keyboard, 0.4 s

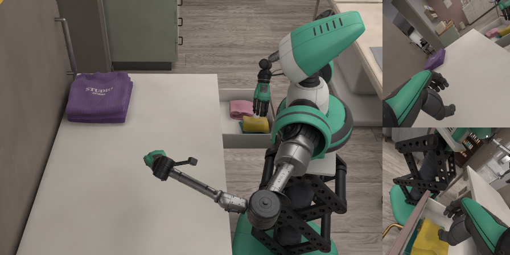R 360 1321 1596, -1 100 -4, -13 -4 -99, 38, tips 15 22 124, 21 74 125, 4 76 125, -13 75 122, -28 76 109. L -103 1163 1058, -6 98 20, 27 21 -94, 46, tips 15 -16 124, 21 -77 125, 4 -77 125, -13 -78 122, -27 -80 109. Base. Camera 2139, 1 67 74, 100 -1 0

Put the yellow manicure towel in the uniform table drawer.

R> a16 f16 w11 i1 q4 x11 thumb 0 9 -1 index 0 -7 0 middle 0 -7 -1 ring 0 -4 0 little 0 -3 0 L> x1
